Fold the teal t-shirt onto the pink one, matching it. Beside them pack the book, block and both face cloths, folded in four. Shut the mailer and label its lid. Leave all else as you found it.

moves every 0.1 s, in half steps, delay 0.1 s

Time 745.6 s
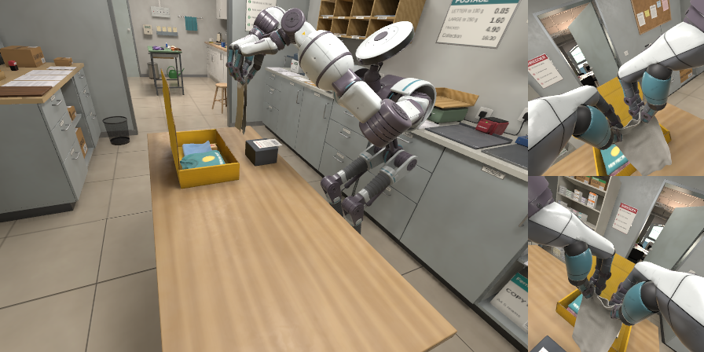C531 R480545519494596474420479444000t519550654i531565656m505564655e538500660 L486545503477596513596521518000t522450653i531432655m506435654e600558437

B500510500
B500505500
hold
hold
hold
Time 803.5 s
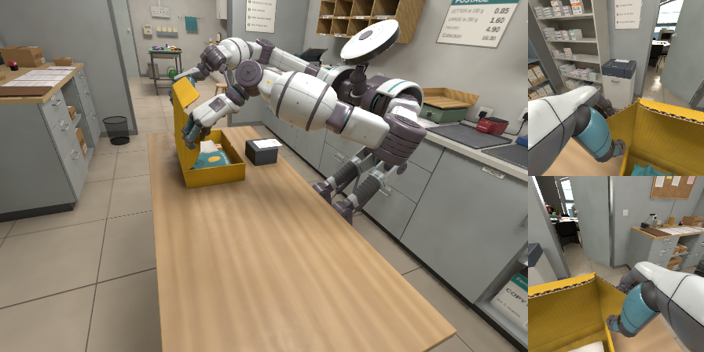C531 R413581530491587452403502524031t521533653i530583655m506585654e503531650 L453581435460588527552498586031t522468653i530417654m506416654e597560410

R502500498506512500500t500503500i500496500m500496500 L500500502496486496500t499499501i500502501m500503501
R502500498506512500500t500505500i500495500m500494500 L500500502498488496500t499500501i500502501m500504501
R502500498504510498500i500495500m500495500 L500498502498492498500t500494500i500506500m500507500e488486507
R500500500500508498500t500503500i500495500m500495500 L500500502498494498500t500496500i500504500m500505500
Rt500504500i500495500m500495500 L500500502500494500500t500497500i500504500m500505500
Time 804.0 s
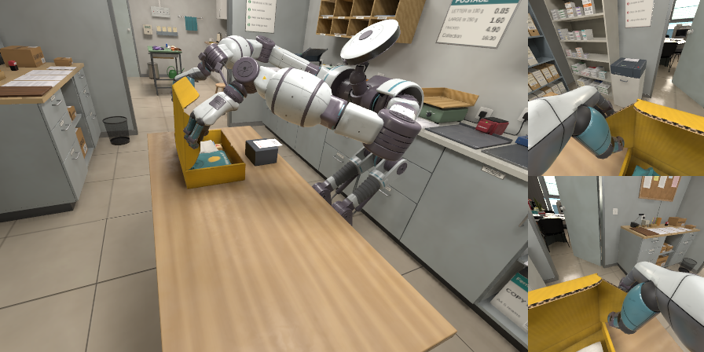C531 R414581530486590458406502535016t522539653i530576655m506577654e502527646 L453581435460589520542498591017t521461653i530423654m506424654e594558412

R500502500500504500500i500495500m500495500 Lt500497500i500504500m500505500
Rt499504500i500494500m500495500 L500500500500498500500t500497500i500504500m500505500
Rt499504500i500494500m500495500 Lt500496500i500504500m500502500
Rt500504500i500500499m500495500 Lt500496500i500504500m500499500
Rt500504500i500501499m500495500 Lt500496500i500504500
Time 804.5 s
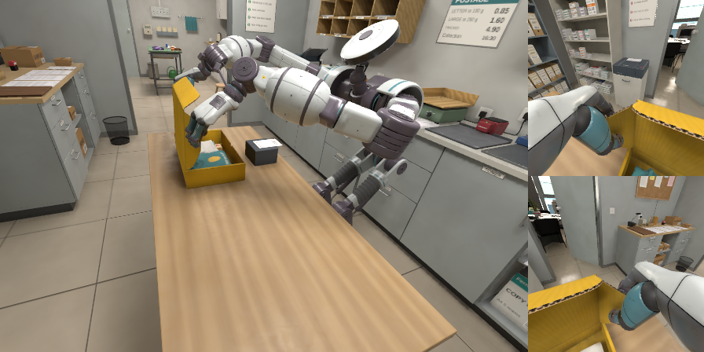C531 R414581530485589458407502537003t521545653i530569655m506569655e502527645 L453581436459589519539498592007t522456653i530429654m506429655e593557413

Rt500504500 Lt500496500i500504500
Rt500503499i500498500m500498499 Lt500496500i500499500
Rt502517493i500489496m500494496 Lt500496500i500499500
R500500500500502500500t504530487i499481492m501489494 L500502500500498500500t501490496i499509497m500504498
R504500498500508498500t505535483i499478490m501487493 L502502504502492498500t502478490i499519492m501509496
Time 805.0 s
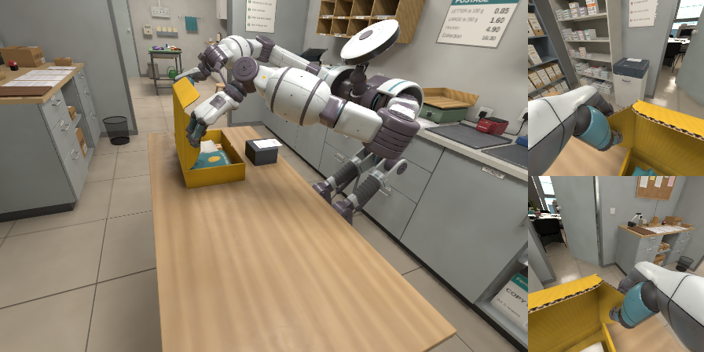C531 R414581530485589458407502537000t522549652i530568654m506567654e502527645 L453581436459589519539498592002t522451653i530430655m506428655e593557413

R508498496498514498500 L504500506504486498500t504467483i499527488m501513494
R508498494498516496500m500486493 L501498510504484498500i499525488
R508500494498516496500 L501498512504484498500
R508500494498516496500e495500482 L501500512504484498500m500510495
R510500493498516496500 L501500512504484498500
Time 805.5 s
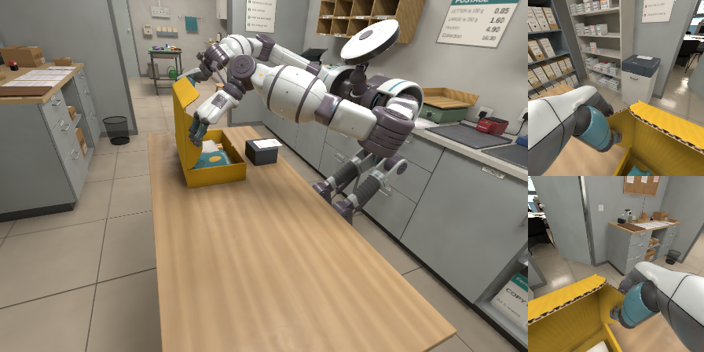C531 R415581529482589459413505549000t521550652i528567654m504566654e502525642 L454581437458589517527495596000t522449652i530433654m506430653e590557414

R509502490498516496500 L499500514504484500500
R509502490498514496500 L499500514504486500500
R511502491498514496500 L499502516504488498500
R511502489496514496500 L497502516504488498500
R511502489496514496500 L497502516504486500500e485492511
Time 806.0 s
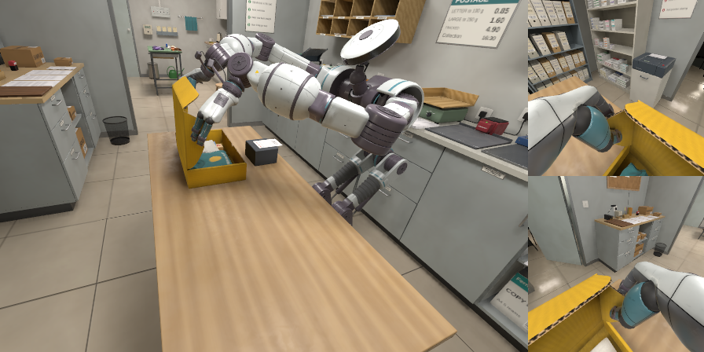C531 R417581527478589460421508561000t521549652i528568654m504565654e501524637 L454581440456589513512491599000t522449652i530433654m505431653e586556417

R509502488498512496500 L495502518504488500500
R509502486498510496500 L495502518504490500500
R507502484498508496500t504534484i501477489m503489494 L493502518504492500500
R507502484498508496500 L493502518504492498500i499526487m501508496
R509504482496508496500 L493502518504494498500
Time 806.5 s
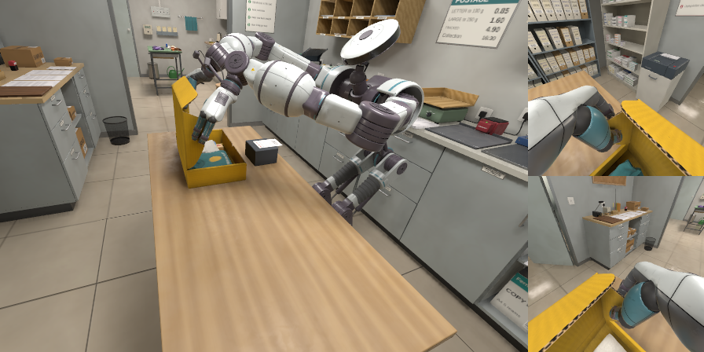C531 R419581526475588460428511569000t522549652i528569654m504564654e501523632 L454581442454588511501489599000t522449652i530432655m506432653e582555420

R509504482496506496500e491520487 L491502518504494500500
R507504482498504496500e489528489 L491502518504494500500
R505504486498502498500e492522496 Li499527488m500506497
Rt502533484i502475489 L495502512502502500500
hold
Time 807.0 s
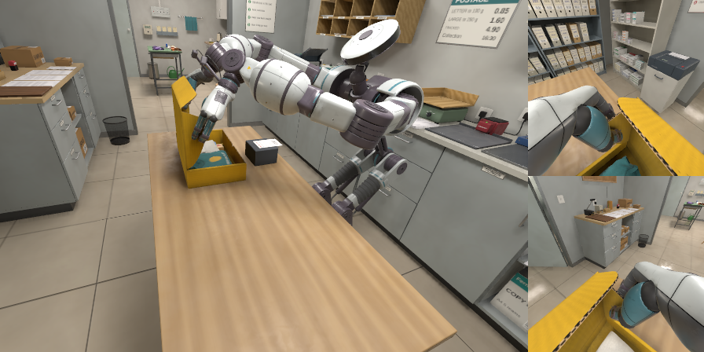C531 R419581524473588462435513575000t522550652i527570654m506565654e499527629 L453581444454588509493486599000t523449652i530430655m506433652e579555422

hold
hold
R507502488 L495502514502500500500
R511502489496496498500 L495502518502498500500
R513502489 L497502520502496500500
R515502491 L499502520500496500500t502468484i499528487m501504498
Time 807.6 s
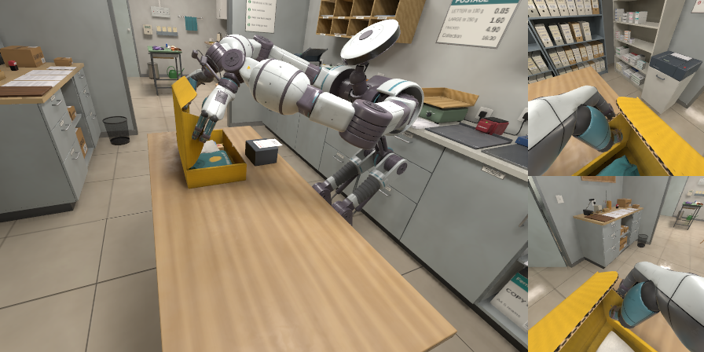C531 R420581524473588462435513575000t523550652i528570654m506565654e499527629 L453581445453588508491486599000t523449652i530430655m506433652e578555423

R516504493496496504500t500533484 L503504518500500506500
R518506495493496510500 L509506517497504512500
R522510495491496512500 L513508517495506514500
R522512497491494514500 L513510519495506514500
R522514497491494514500 L513512519495504514500e525510481
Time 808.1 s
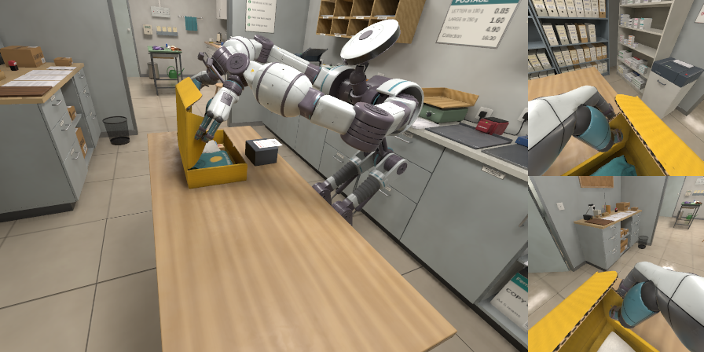C531 R423582525467585460435510575000t523550652i528570654m506565654e499527633 L455582446447585503487489599000t524449652i530430655m506434652e580557421

R520516497491494512500 L511514519495504514500e523506483
R518516497491494514500 L509516517495506516500t500468484m500503499e519516485
R518520495491494516500 L509518517495506516500e519520485
R516522495491494516500t499533484i500474488m501490495e497526522 L507518514495506518500
R512524495491494516500e495532522 L505520514493506518500
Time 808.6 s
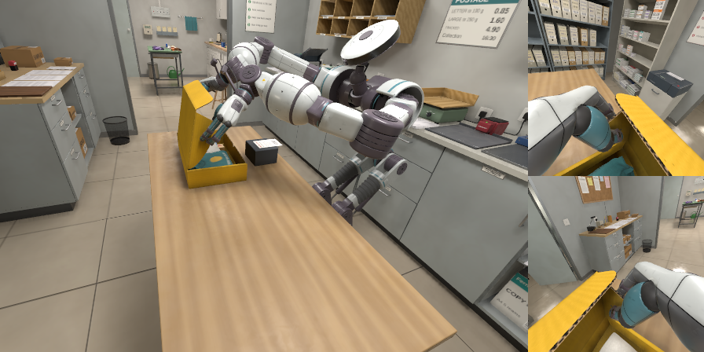C531 R427584526456578455434506575000t523550652i528570654m506565654e500529639 L459584448437577499488492599000t524449652i530430655m506434652e586560417

R510526493491494516500t503534483i499476489m501489494e493540522 L503524514493506516500
R511524491491494516500e493540518 L501524516495506516500
R509514488493494510500e495528512 L499518514497506510500
R507504486e498512504
Re500502502 L493506512500506500500t499468484i499530486m500502499
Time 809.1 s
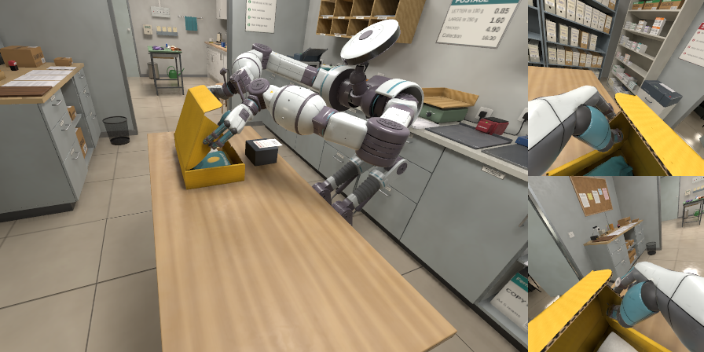C531 R429588528446569451433501575000t529549653i539569654m507563653e499537643 L461587449426567494489496599000t524449652i530429655m506434652e590564414

hold
Rt496534483i490476488m500491495
hold
hold
hold
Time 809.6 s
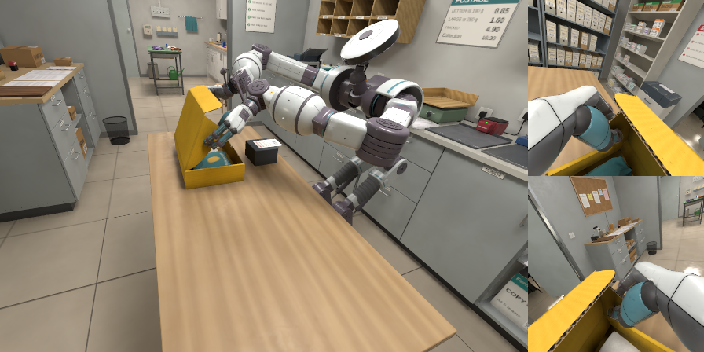C531 R429588527446568450433501574000t526550652i528570654m507565653e499537643 L461587449425566494489497599000t523449652i528429655m506434652e590564414

Ri503476490 L495506512
Lt499469484i500530486m500501500
hold
Rt499533484
R502504494
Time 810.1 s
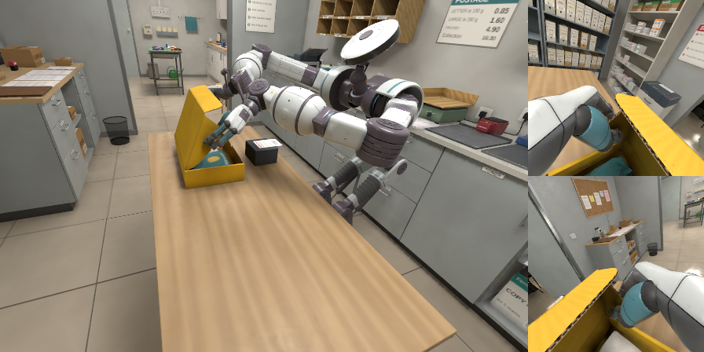C531 R429588527445568451433500574000t526551652i525570654m506565653e499537643 L461587449425566494489497599000t523449652i530429655m506433653e590564414

R502504494496496500500 L495506510
R506512494494494506500t498532484i504475489m500489494e497526514 L497512512498506506500
R508520496491494514500e493552516 L501522514493504514500
R508526496489494517500e493566520 L501528514493504518500e504516498
R504528492489494517500t496532484i501475489e493568518 L497530512493506518500e512528493
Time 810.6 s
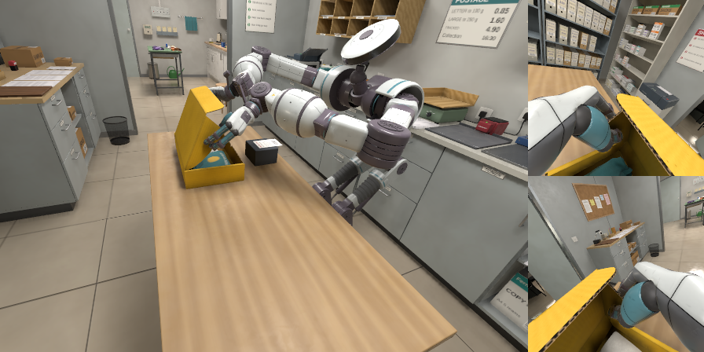C531 R430589527442563449433498574000t526551652i528570654m505564653e498542645 L462589450422562492489499599000t523449652i530429655m506433653e591566413

R505524490489494517500e495554510 L497528510491506520500
R507526490491494520500 L499530510491504520500t497469485e510548497
R504524492491494518500 L498528508493504518500e506550500
R502526492491494516500t495532484i503474488m502490495 L496528508493504516500e506548500
R500524492491494516500 L494526508493504514500e506546502
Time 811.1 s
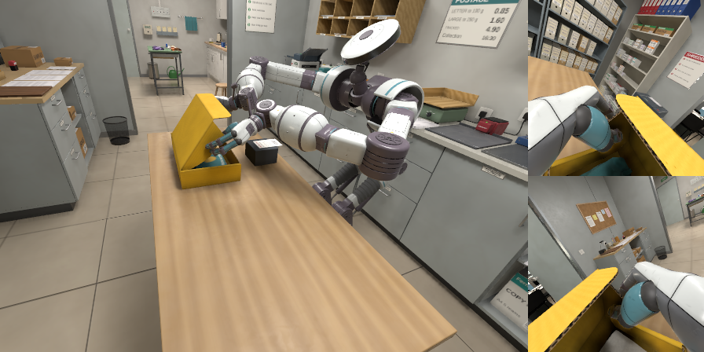C531 R430594527432549445434491574000t526551652i526570654m505564653e497554647 L463594450413547488489503599000t523449652i530430655m506433653e594575412

R502526492491494516500 L493528510493504514500e506544502
R503524490491492516500e500548508 L495526510491504516500e506544504
R503522490493492516500t494532484e501568512 L495526510491504516500e506544504
R500522492493494514500e503574512 L493526510493504516500e506544506
R500522492491494514500e505570510 L494524508493504514500e506542506
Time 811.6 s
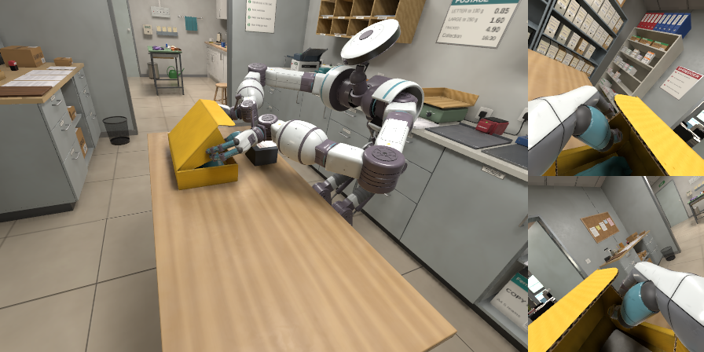C531 R430599527427537442434487574000t526551652i527570654m506564653e496565647 L463598450408535486488508599000t523449652i530430655m506433653e595587413

R502516492493492512500e505546510 L496518508493504510500
Rt493532484
hold
R503500490
L494504508500504498500
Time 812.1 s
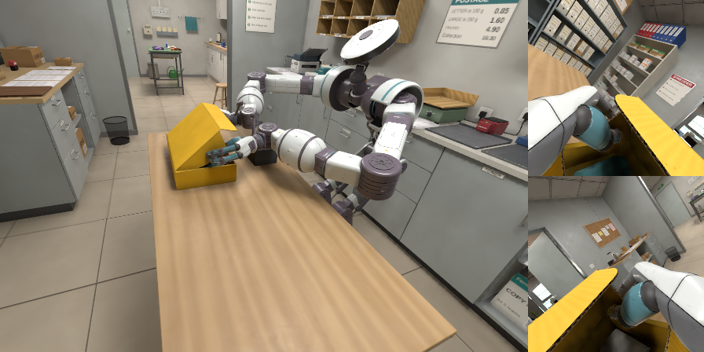C531 R429602527424529441436484575000t525551652i527570654m506564653e497574648 L463601450405526485487510599000t523449652i530430655m506433653e596592414

R505506490500494498500t492532484 L495508510i498531485m500501500e500510502
R506510492 L497512510500504496500e502520504
R506510492500494496500 L497512510500504494500e504522504
R504508492 L495510510e504520504
L496510508e504520504
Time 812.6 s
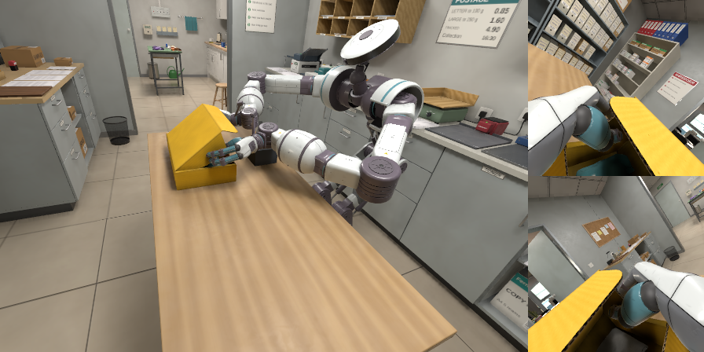C531 R430603528425530441436485575000t524551652i527570654m506565654e497575648 L463602450405529485487509599000t523449652i531430655m506432654e597595414

R504506494t491532484 L496508506e504522504
R502504496 L498506504e506520502
R500504498 L498506500e510520501
R500504502 L498506496e512518501
R498504504 L500506496t497469484i498531484e512518501
